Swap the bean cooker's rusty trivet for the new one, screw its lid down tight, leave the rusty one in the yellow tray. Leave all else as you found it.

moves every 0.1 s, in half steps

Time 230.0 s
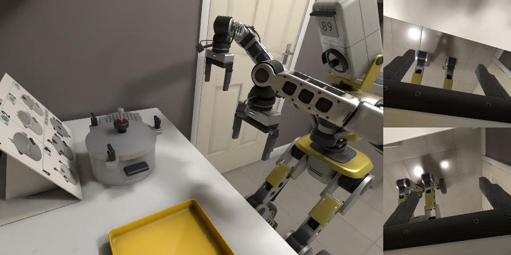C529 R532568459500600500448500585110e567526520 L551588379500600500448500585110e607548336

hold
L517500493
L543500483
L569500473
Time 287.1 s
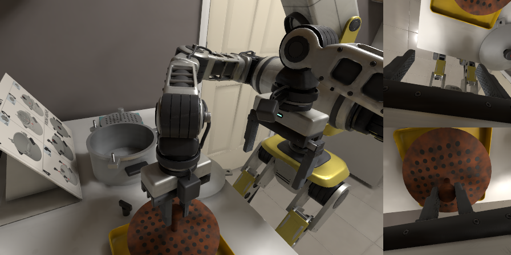C529 R502593317500600500582499557027e504534390 L546566331500600500448500585110e591529278

R509580484
R500550496
hold
hold
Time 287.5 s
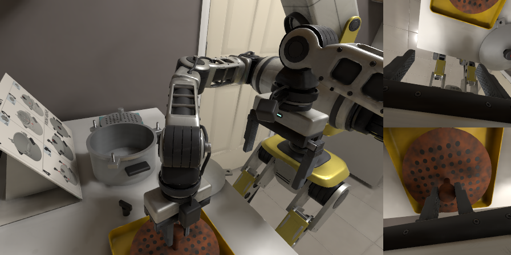C529 R502602316500600500582500557027e505540388 L545566331500600500448500585110e591529278

hold
hold
R500518500
R500538500
R501546502
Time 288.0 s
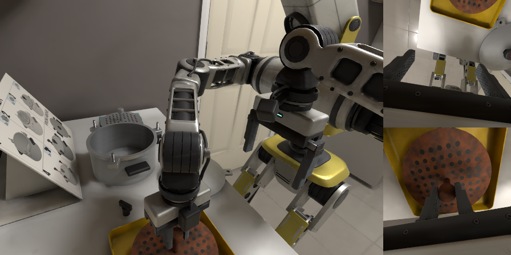C529 R502606316500600500582500558027e505543388 L546566331500600500448500585110e591529278

R500540500
R500528500
R500518500
hold
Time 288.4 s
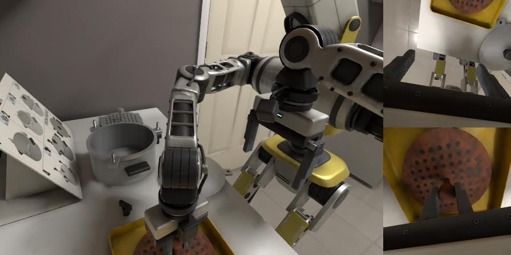C529 R502613316500600500582500558027e506546387 L546566331500600500448500585110e591529278

hold
hold
R502500499500500500523
hold
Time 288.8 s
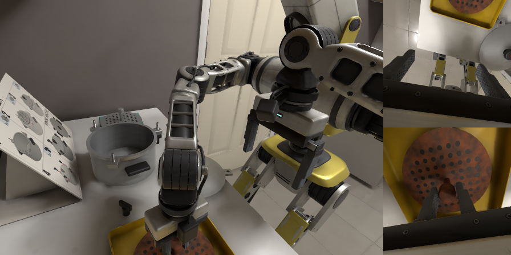C529 R502613316500600500582500558032e506546387 L546566331500600500448500585110e591529278

hold
hold
R501488502
R501466502
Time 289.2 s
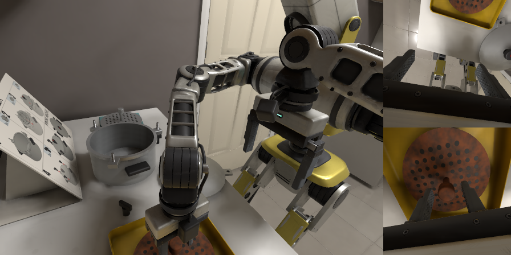C529 R502611316500600500582500558050e506546387 L546566331500600500448500585110e591529278

R497442503
R495428509
R486432529
R473450558
